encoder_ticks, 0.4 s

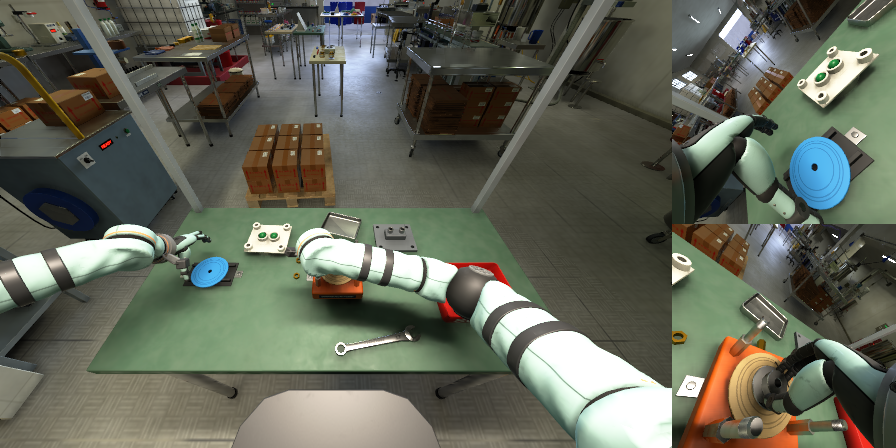R joints 58 15 -63 94 73 -142 157, 463 -3 77, 1 0 -100, 87 -50 1, 29, tips 13 18 105, 18 60 106, 3 59 106. L joints 37 85 -54 111 61 -50 68, 470 379 84, -1 0 -100, -100 0 1, 81, tips 12 23 96, 18 -102 96, 4 -103 97. Torso joints 291. Base. Head 0 42. Camera 117 2 600, 69 0 -73, 0 -100 0
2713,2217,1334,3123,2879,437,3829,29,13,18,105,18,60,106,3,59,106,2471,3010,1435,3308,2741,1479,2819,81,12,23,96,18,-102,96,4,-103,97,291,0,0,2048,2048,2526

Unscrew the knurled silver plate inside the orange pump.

2733,2335,1278,3226,2729,769,3436,12,15,39,99,17,46,102,4,52,103,2470,3011,1435,3309,2741,1479,2819,81,13,24,95,18,-102,96,4,-103,97,291,0,0,2048,2048,2526
